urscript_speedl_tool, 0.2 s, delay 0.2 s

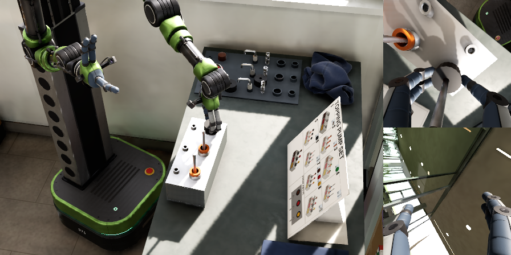R -264 923 1146, 43 -69 -57, -42 -72 56, 126, tips 0 -75 146, 12 74 147, -12 74 147. L 28 1413 1403, 3 99 -13, -32 13 94, 46, tips 0 32 145, 12 -30 146, -12 -31 146. Base. Camera 1551, -2 71 70, 100 3 0

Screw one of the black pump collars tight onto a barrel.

speedl(in_tool([0.000, 0.000, 0.000, 0.00, 0.00, 0.00]), a=5) # right
rq_move(0) # right
set_thumb([0.000, 0.000, 0.000]) # right
set_index([0.000, 0.000, 0.000]) # right
set_middle([0.000, 0.000, 0.000]) # right
speedl(in_tool([-0.007, 0.002, 0.001, 0.00, 0.27, 2.07]), a=5) # left
rq_move(193) # left
set_thumb([0.000, 0.000, 0.000]) # left
set_index([0.000, 0.000, 0.000]) # left
set_middle([0.000, 0.000, 0.000]) # left
set_base([0.000, 0.000, 0.00])
